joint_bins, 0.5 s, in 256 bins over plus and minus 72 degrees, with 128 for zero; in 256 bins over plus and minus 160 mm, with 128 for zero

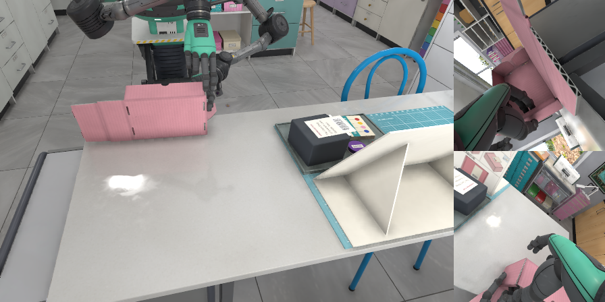R joints 86 3 -66 81 40 -100 66, 561 87 930, -11 -2 -99, 99 -5 -11, 82, tips 15 -2 124, 24 95 125, 6 96 125, -10 40 66, -21 39 60. L joints 24 48 -48 118 -30 -18 -12, 540 77 818, 98 4 -17, -4 100 0, 12, tips 15 -33 124, 24 -60 125, 6 -60 125, -10 -40 66, -22 -39 59. Torso joints 189. Base. Camera 1272 -10 1284, -74 16 -65, 20 98 2

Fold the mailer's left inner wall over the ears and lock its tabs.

128 128 128 128 128 128 128 218 128 128 128 128 128 128 128 128 128 128 128 128 128 128 128 128 128 128 128 128 128 128 80 128 133 128 128 122 128 128 122 128 128 128 128 128 128 129 128 128 128 128
